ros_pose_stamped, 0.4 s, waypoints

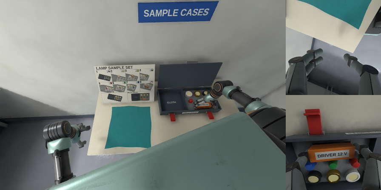R 330 -579 60, 3 3 -100, 28 96 3, 105, tips 0 -64 145, 12 58 147, -12 58 147. L 381 247 126, 15 0 -99, -99 0 -15, 53, tips 0 36 146, 12 -35 146, -12 -35 146. Base. Head -20 57. Camera 117 -26 808, 51 -18 -84, -34 -94 0
right_pose: {position: {x: 0.3298, y: -0.5786, z: 0.0600}, orientation: {x: 0.142, y: 0.990, z: 0.015, w: 0.010}}
right_gripper: {position: 0.1051}
right_thumb: {thumb_x: 0.0000, thumb_y: -0.0643, thumb_z: 0.1454}
right_index: {index_x: 0.0115, index_y: 0.0580, index_z: 0.1467}
right_middle: {middle_x: -0.0115, middle_y: 0.0578, middle_z: 0.1468}
left_pose: {position: {x: 0.3815, y: 0.2472, z: 0.1258}, orientation: {x: -0.705, y: 0.705, z: -0.054, w: 0.055}}
left_gripper: {position: 0.0534}
left_thumb: {thumb_x: 0.0000, thumb_y: 0.0356, thumb_z: 0.1456}
left_index: {index_x: 0.0115, index_y: -0.0349, index_z: 0.1465}
left_middle: {middle_x: -0.0115, middle_y: -0.0349, middle_z: 0.1465}
base: {forward: 0.0000, left: 0.0000, turn_left: 0.000}
head: {pan: -0.350, tilt: 0.998}

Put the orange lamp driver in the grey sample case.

right_pose: {position: {x: 0.3299, y: -0.5780, z: 0.0543}, orientation: {x: 0.142, y: 0.990, z: 0.015, w: 0.010}}
right_gripper: {position: 0.0901}
right_thumb: {thumb_x: 0.0000, thumb_y: -0.0468, thumb_z: 0.1478}
right_index: {index_x: 0.0115, index_y: 0.0444, index_z: 0.1478}
right_middle: {middle_x: -0.0115, middle_y: 0.0443, middle_z: 0.1479}
left_pose: {position: {x: 0.3815, y: 0.2473, z: 0.1257}, orientation: {x: -0.705, y: 0.705, z: -0.054, w: 0.055}}
left_gripper: {position: 0.0540}
left_thumb: {thumb_x: 0.0000, thumb_y: 0.0359, thumb_z: 0.1457}
left_index: {index_x: 0.0115, index_y: -0.0353, index_z: 0.1465}
left_middle: {middle_x: -0.0115, middle_y: -0.0353, middle_z: 0.1465}
base: {forward: -0.0002, left: 0.0000, turn_left: 0.000}
